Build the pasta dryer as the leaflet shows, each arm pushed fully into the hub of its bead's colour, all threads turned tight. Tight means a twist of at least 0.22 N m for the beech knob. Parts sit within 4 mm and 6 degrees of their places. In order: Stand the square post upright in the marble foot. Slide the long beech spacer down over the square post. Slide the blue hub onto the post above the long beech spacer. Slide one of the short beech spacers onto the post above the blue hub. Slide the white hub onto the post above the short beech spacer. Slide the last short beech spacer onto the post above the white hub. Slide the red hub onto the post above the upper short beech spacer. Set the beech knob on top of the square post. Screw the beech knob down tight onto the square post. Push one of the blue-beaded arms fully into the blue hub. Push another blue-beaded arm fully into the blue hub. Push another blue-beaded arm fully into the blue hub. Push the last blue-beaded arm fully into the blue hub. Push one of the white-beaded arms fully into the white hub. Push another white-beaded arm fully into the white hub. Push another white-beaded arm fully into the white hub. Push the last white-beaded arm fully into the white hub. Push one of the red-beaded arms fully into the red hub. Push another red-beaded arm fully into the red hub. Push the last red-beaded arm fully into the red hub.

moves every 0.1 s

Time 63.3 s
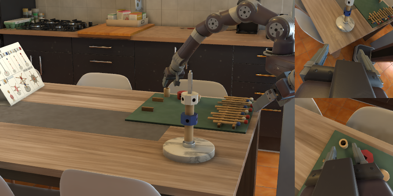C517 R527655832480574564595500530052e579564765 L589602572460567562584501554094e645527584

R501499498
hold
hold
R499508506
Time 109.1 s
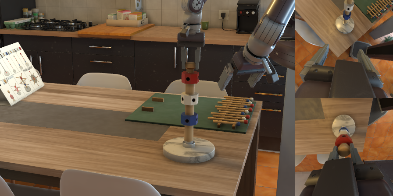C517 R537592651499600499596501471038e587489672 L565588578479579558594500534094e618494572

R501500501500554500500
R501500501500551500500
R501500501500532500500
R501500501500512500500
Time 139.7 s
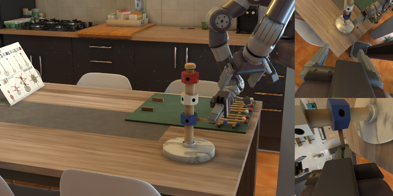C517 R556641642451541423513591540011e568551686 L565588578479579558594500534094e618494572

R491499504
R491498504499500498500
R492497503499500497500
R495497502
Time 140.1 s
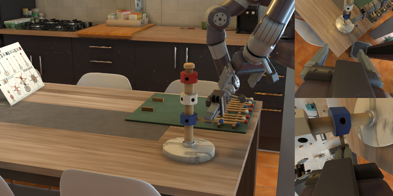C517 R553641644452542423516591539011e567550688 L565588578479579558594500534094e618494572

hold
hold
hold
hold
hold
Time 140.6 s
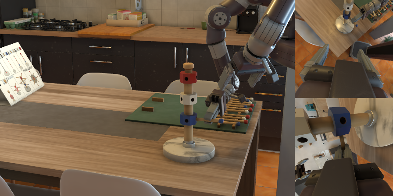C517 R553641644452542423516591539011e567549688 L565588578479579558594500534094e618494572

R499499501500500500519
hold
hold
R501499500
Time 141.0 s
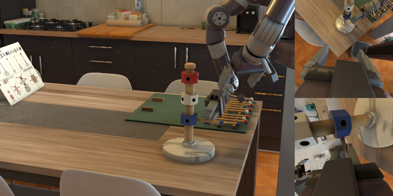C517 R552641644452542423516591539030e567549689 L565588578479579558594500534094e618494572

R505496505
R511492514
R516493528502500500500
R520498544506500499500
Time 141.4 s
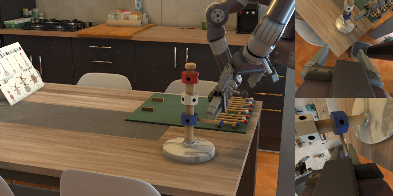C517 R557638652452544424517590541030e567547696 L565588578479579558594500534094e618494572

R520505554510501498500
R519509559512501498500
R519512560513500498496
R520512561514500498500
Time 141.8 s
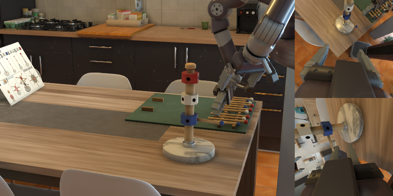C517 R565643677453558433520581556026e575544723 L565588579479579558594500534094e618494572

R521512561514501497500
R521512560514501497500
R522512560514501498500
R522511561514501498500
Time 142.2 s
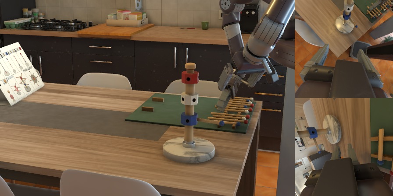C517 R575647703453570447523568569026e591540744 L565588579479579558594500534094e618494572

R523511562514501498500
R524510561514501498500
R525509560514501498500
R525509562514501497500
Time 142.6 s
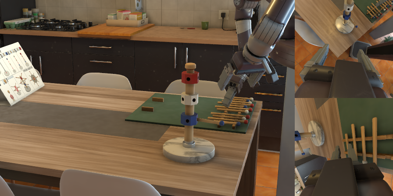C517 R585652728454580462526553581026e608537756 L565588579479579558594500534094e618494572

R526509561514501497500
R526508560514501498500
R527507560514501498500
R527507561514501498500
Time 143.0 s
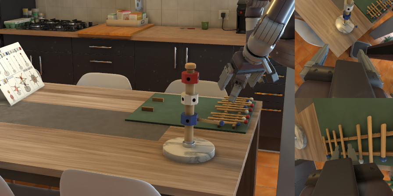C517 R596655753456587478528536589026e622535762 L565588579479579558594500534094e618494572

R527506561514501498500
R528506560514502498500
R528505561515502498500
R528504560515501499500
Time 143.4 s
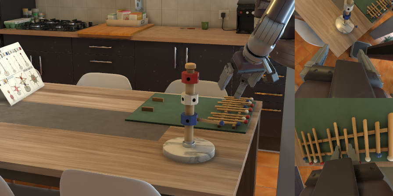C517 R608658778457590497530517594026e633537765 L565588579479579558594500534094e618494572

R527503556514501499500
R524502549512502498500
R519501540510502498500
R514501529507501499500
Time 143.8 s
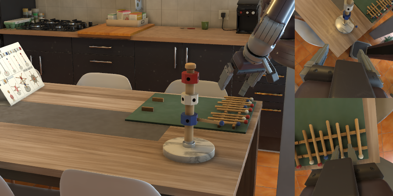C517 R618659797459591511532503595026e640541767 L565588579479579558594500534094e618494572

R509500517505500499500
R504499507
R501499502
hold
hold
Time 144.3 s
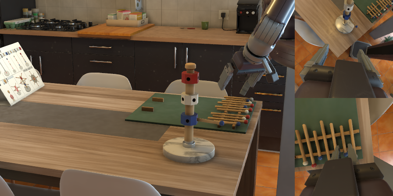C517 R619659800460591514532500595026e641542767 L565588579479579558594500534094e618494572

hold
hold
hold
R500498499
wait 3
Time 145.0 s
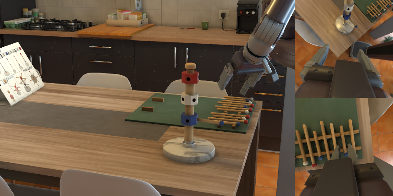C517 R619659800460591514532500595026e641542767 L565588579479579558594500534094e618494572

R495508500500501500500
R491516502
R490519503
R492518503
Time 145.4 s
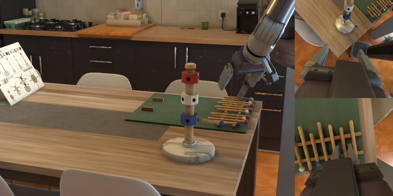C517 R616666801460591514533500595026e639547768 L565588579479579558594500534094e618494572

R493516502
R495512501500500500474
R497506500
hold
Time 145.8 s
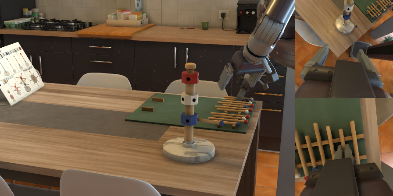C517 R614670802460591514533500595011e637553768 L565588579479579558594500534094e618494572

hold
R500498499
R500487498
R497476495500498500500
R487472479497492499500
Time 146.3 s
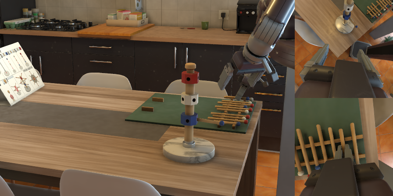C517 R613665801460591514532500595011e636548768 L565588579479579558594500534094e618494572

R477474462495486499500e481470494 Le500501500
R470481451494482498500
R467487446493479498500
R466490443492478497500
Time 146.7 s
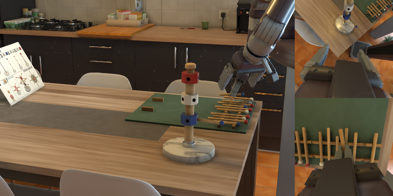C517 R601657783462592497508507599011e626537765 L565588579479579558594500534094e618494572

R467491444493479497500
R468492443493479498500
R469492443493479498500
R469492442494479498500
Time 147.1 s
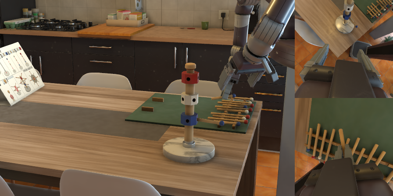C517 R587654760470593478479516596011e609532760 L565588579479579558594500534094e618494572

R470491443494479498500
R471491443494480499500
R472492443494480499500
R472492443494479499500
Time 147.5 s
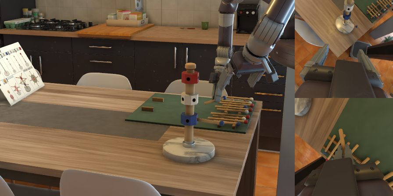C517 R573651736481591463452524584011e591530750 L565588579479579558594500534094e618494572

R473491443495480499500
R474490443495480499500
R475490443495480499500
R476490443495480500500
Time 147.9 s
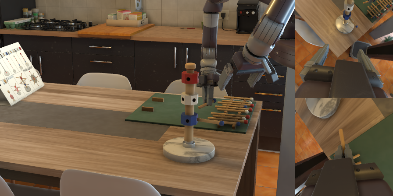C517 R562647713496589454430531565011e574528733 L565588579479579558594500534094e618494572

R476490443495480500500
R477490444496481500500
R478490446496482500500
R481491452497485501500
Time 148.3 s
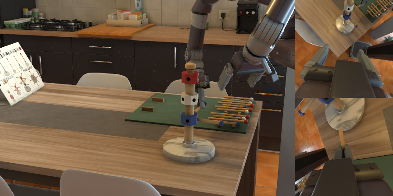C517 R551644689510586450416534541011e563527713 L565588578479579558594500534094e618494572

R485493460497489501500
R490496470498494501500
R493498479499497500500
R496498489
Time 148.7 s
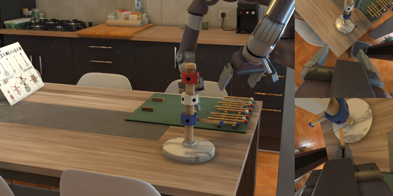C517 R546642676515585450411534531011e560527702 L565588578479579558594500534094e618494572

hold
R501499500
hold
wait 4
R501499501
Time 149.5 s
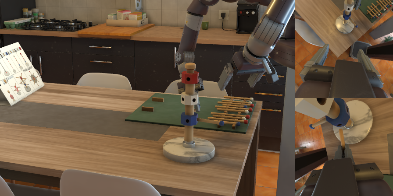C517 R545642675516585450411534531011e560527702 L565588578479579558594500534094e618494572

hold
hold
hold
R500500496
R499500492
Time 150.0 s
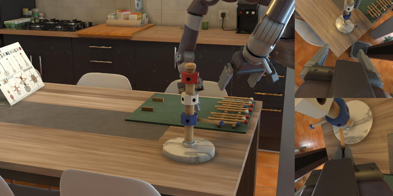C517 R545642674516585450411534531011e560528701 L565588578479579558594500534094e618494572

R498499490
R498499491
R498499491
R498499490500500500500
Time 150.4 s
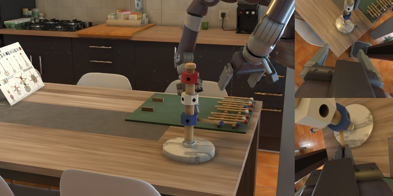C517 R544642670516585450411534531011e560528698 L565588578479579558594500534094e618494572

R497498490502500500500
R498497491503500499500
R499497494
hold
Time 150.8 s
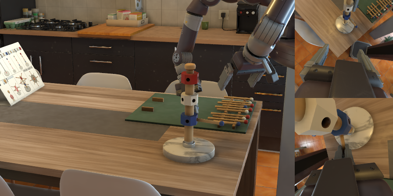C517 R543641667517586453412534532011e559527694 L565588578479579558594500534094e618494572

hold
hold
hold
R501499500500500501519
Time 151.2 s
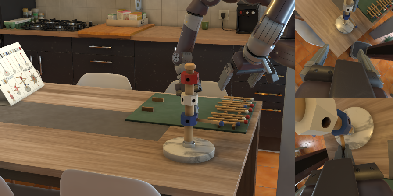C517 R543641667517586453412534531011e559527694 L565588579479579558594500534094e618494572

hold
hold
R501499500
R500494504
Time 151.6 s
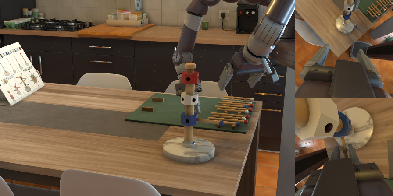C517 R543641667516587453411534531030e559527694 L565588578479579558594500534094e618494572

R499485511
R501480523500504500500
R505482538501510500500
R511489550501515501500
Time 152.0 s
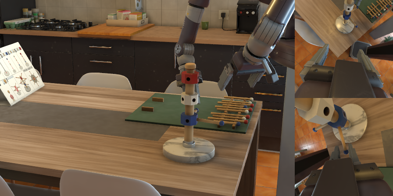C517 R544634679511587452415533540030e562520702 L565588578479579558594500534094e618494572

R517499554502518502500
R522507555503521501496
R525511554503522501500
R527513552503522501500
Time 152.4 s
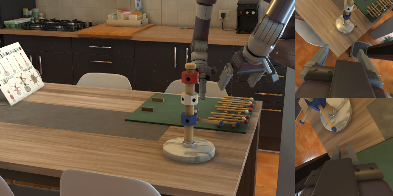C517 R553637702494588453430530565026e569518720 L565588579479579558594500534094e618494572

R530514551504522501500
R532514550505522500500e533508537 Le499499500
R534514549505522500500
R534515549506523500500
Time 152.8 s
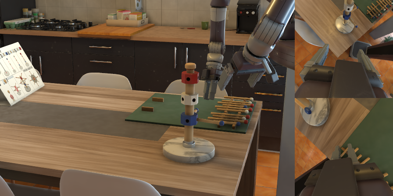C517 R566643723479590463455525586026e583522737 L565588579479579558594500534094e618494572

R535515549506523499500
R536514548506522499500
R537514548507522499500
R538514548508522498500
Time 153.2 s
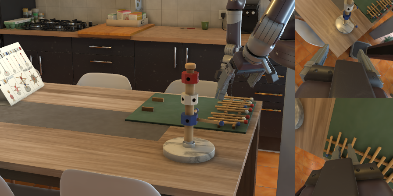C517 R581650744470593479485518597026e600526749 L565588579479579558594500534094e618494572

R539514549508521496500
R539513548508520495500
R540513548508520494500
R537511543507519494500
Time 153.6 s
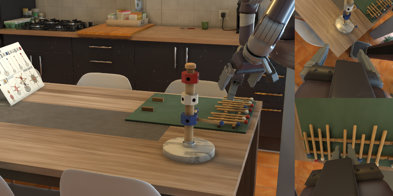C517 R598655764473596497515508599026e615531755 L565588579479579558594500534094e618494572

R532509537506516494500
R525506529505512495500
R518504521504508496500
R511503512503505497500
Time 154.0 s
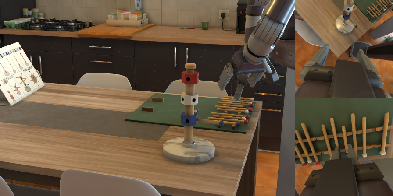C517 R607658775479598506531501595026e622533758 L565588579479579558594500534094e618494572

R505501505
hold
hold
R501499500
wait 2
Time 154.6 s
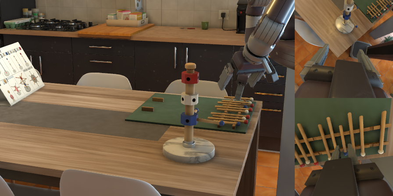C517 R608658775480598507532500595026e623534757 L565588579479579558594500534094e618494572

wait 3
R500499499
hold
R500499499
hold
hold
R499508500
R497517500
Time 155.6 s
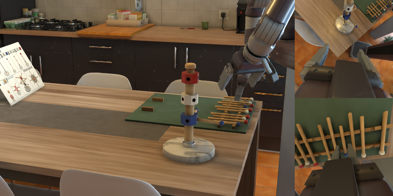C517 R607661775480598507532500595026e622535757 L565588579479579558594500534094e618494572

R496521500500501500500
R496519501
R497517501
R498513500500500501474
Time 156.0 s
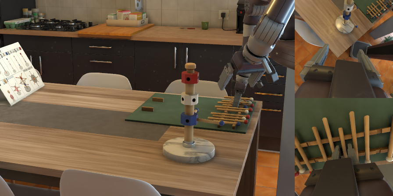C517 R606669776480598507533500594026e621544758 L565588579479579558594500534094e618494572

R499507500
hold
hold
R500498500
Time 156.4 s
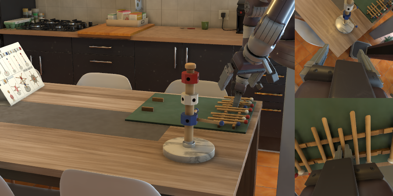C517 R605670776480598507533500594011e621546759 L565588578479579558594500534094e618494572

R499488499500499500500
R496476497500497501500
R485474489500490506500
R474479480499483510500e495485493
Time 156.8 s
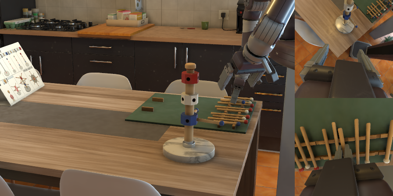C517 R601662773474596505524501597011e620539758 L565588579479579558594500534094e618494572

R464484473499477514500
R458488468499473516500
R457491465500472517500
R458492463501472518500
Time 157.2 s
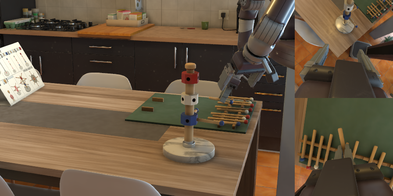C517 R583657760455589492485502599011e615537754 L565588579479579558594500534094e617494572

R458492460502471519500
R459492458502472518500
R460491457503472519500
R461492457503472519500
